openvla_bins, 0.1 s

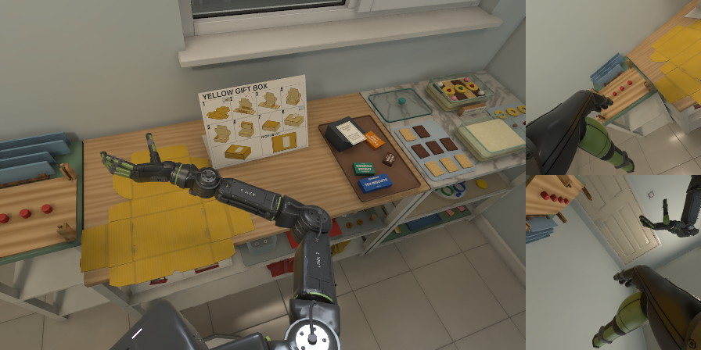R -347 -71 779, -61 -78 15, -76 52 -39, 96, tips 15 -12 123, 21 106 124, 4 106 125, -13 107 122, -28 104 102. L -647 228 569, -7 57 82, 32 79 -53, 96, tips 15 12 123, 21 -106 124, 4 -106 125, -13 -107 122, -28 -104 102. Base. Camera 980, 7 -57 -82

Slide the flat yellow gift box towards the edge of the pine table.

142 131 161 73 129 145 255 128 128 128 128 128 128 128 128 128 128 128 128 128 128 128 128 128 128 128 128 128 255 128 128 128 128 128 128 128 128 128 128 128 128 128 128 128 128 128 128
